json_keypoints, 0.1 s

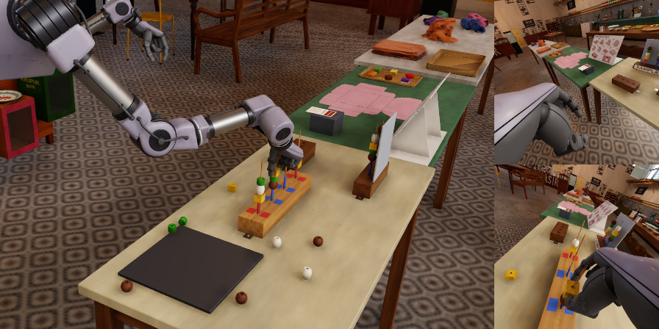R 641 -229 151, -9 25 -97, 96 27 -2, 14, tips 15 27 125, 22 67 126, 5 45 62, -12 43 56, -28 40 50. L 549 400 333, 4 -37 -93, -97 -23 6, 18, tips 15 -24 124, 22 -69 126, 5 -44 74, -11 -40 66, -27 -38 59. Base. Camera -239 -1398 857, 50 75 -43, 85 -53 6
{"right": {"points": [651.3, -258.5, 267.2, 624.4, -233.6, 151.7, 657.3, -224.3, 151.1], "thumb": [15.1, 26.9, 124.6], "index": [22.3, 67.4, 125.7], "middle": [5.0, 44.7, 62.3], "ring": [-11.8, 42.7, 55.7], "little": [-27.8, 40.3, 50.4]}, "left": {"points": [545.1, 444.5, 444.4, 531.0, 395.3, 334.2, 567.7, 404.1, 332.1], "thumb": [14.6, -23.6, 124.2], "index": [22.4, -68.9, 125.8], "middle": [5.0, -43.8, 73.8], "ring": [-11.3, -40.0, 65.8], "little": [-27.1, -37.9, 59.3]}, "base": [0.0, 0.0, 0.000]}

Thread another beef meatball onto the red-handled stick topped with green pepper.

{"right": {"points": [651.2, -258.5, 267.5, 623.8, -233.7, 152.0, 657.7, -224.0, 151.4], "thumb": [15.1, 25.5, 124.5], "index": [22.2, 67.7, 125.7], "middle": [5.0, 43.2, 67.8], "ring": [-11.8, 41.7, 59.7], "little": [-27.8, 39.3, 53.9]}, "left": {"points": [545.1, 444.5, 444.4, 531.0, 395.3, 334.3, 567.7, 404.1, 332.1], "thumb": [14.6, -23.5, 124.2], "index": [22.2, -68.9, 125.8], "middle": [5.0, -43.8, 73.9], "ring": [-11.4, -39.9, 65.8], "little": [-27.2, -37.6, 58.8]}, "base": [0.0, -0.1, 0.000]}
